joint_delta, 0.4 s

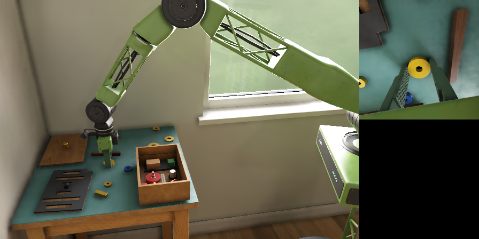R joints -4 58 87 0 34 -18, 967 62 3, 0 0 -100, 37 -93 0, 41. Torso joints 669. Base. Camera 494 939 681, 19 -87 -45, -98 -21 0

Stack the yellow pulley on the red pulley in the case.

R499490507500502501490 B500500500
